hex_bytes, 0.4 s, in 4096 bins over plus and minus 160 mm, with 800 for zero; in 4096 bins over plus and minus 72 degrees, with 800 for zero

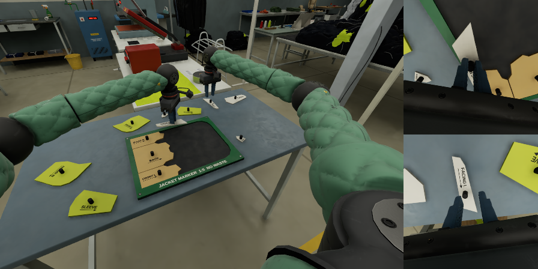R 46 465 928, -1 100 0, -86 -1 -51, 30. L -134 469 673, 0 100 -1, -24 -1 -97, 11. Base. Camera 529, 0 64 77, 100 0 0

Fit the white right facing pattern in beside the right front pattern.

7AB76F8EC8078057C5BAA8A97D494D8067FC7B5FFF800800800
